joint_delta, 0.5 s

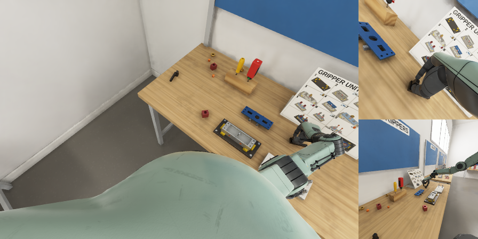R joints 51 44 33 35 -49 -58, 621 -492 37, 7 -1 -100, 98 -16 7, 8, tips 20 36 148, 21 74 150, 8 52 90, -13 48 80. Torso joints 773. Base. Camera 95 16 887, 49 12 -86, 24 -97 0

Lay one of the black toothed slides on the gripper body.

R500500500500500500492t500508498i501490498m500500500r500500499 B500500500
